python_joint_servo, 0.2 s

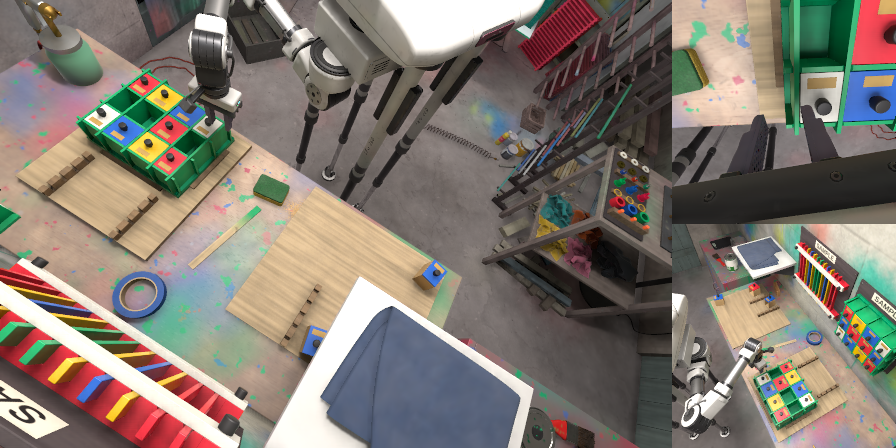R joints 83 106 -65 134 -62 96 22, 542 -64 1037, 1 -2 -100, 55 -83 2, 35. Torso joints 614. Base. Camera 748 466 1753, -38 -16 -91, -78 59 22
arm.servo_j([1.457, 1.854, -1.139, 2.336, -1.088, 1.675, 0.382])
arm.gripper.move(0.035)
torso.move(0.614)
base.move(0.000, 0.000, 0.000)

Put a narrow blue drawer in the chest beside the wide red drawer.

arm.servo_j([1.350, 1.893, -1.106, 2.415, -1.021, 1.622, 0.476])
